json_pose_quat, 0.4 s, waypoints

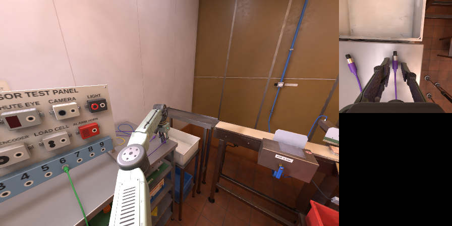R 897 -271 902, 8 -15 -98, -86 -51 1, 28. Base. Head -22 19. Camera 242 -35 1353, 87 -36 -33, -38 -92 0
{"arm": {"position": [0.897, -0.271, 0.902], "rotation": [0.045, 0.867, -0.491, 0.075], "gripper": 0.028}, "base": [0.000, 0.000, 0.000], "head": [-0.391, 0.338]}

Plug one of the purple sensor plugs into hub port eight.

{"arm": {"position": [0.897, -0.271, 0.901], "rotation": [0.044, 0.867, -0.491, 0.075], "gripper": 0.000}}
